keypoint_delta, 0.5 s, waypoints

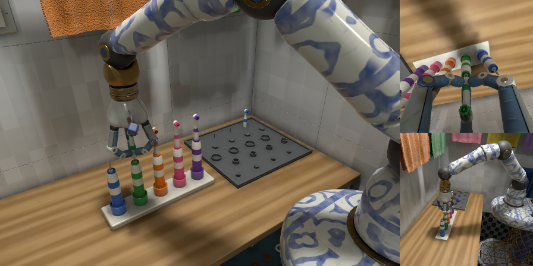R -167 399 601, -1 100 1, -98 -1 19, 8, tips 0 -12 132, 11 6 132, -10 6 132. Base. Camera 567, -1 50 87, 100 2 0

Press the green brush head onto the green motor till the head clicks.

R501520500495500501504500499t500518486i477487478m523487478 B500500500
